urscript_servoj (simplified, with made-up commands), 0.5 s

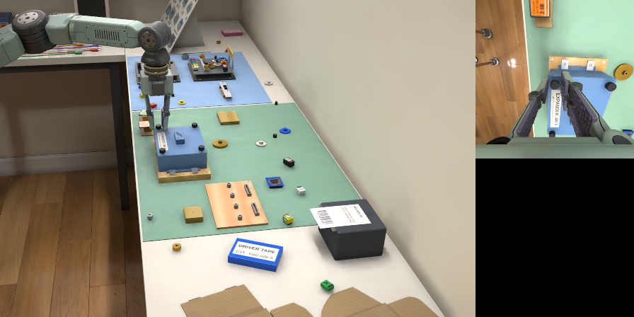R joints -33 108 96 66 72 93 -125, 852 -3 871, -1 0 -100, 100 4 -1, 22. Torso joints 568. Base. Camera 771 -1515 1578, 18 86 -48, 98 -19 2
servoj([-0.5842, 1.8781, 1.6670, 1.1572, 1.2481, 1.6167, -2.1769])
rq_move(208)
set_torso([0.568])
set_base([0.000, 0.000, 0.0000])

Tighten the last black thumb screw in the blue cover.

servoj([-0.5815, 1.8992, 1.6995, 1.1585, 1.2160, 1.5935, -2.9306])
rq_move(238)
